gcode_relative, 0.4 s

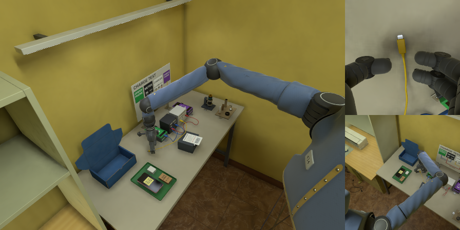R 875 -395 28, 0 -1 -100, 31 -95 1, 32, tips 0 -28 159, 15 27 160, -15 27 160. Base. Camera 503 497 1047, 19 -76 -62, -98 -21 -4

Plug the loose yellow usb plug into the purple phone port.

G91 G1 X0.2 Y-0.4 Z-20.9 A0.0 B0.1 C4.1 S25.1
M100 (thumb) 0.0 1.9 -1.5
M100 (index) 0.0 -2.7 -1.4
M100 (middle) 0.0 -3.6 -1.4
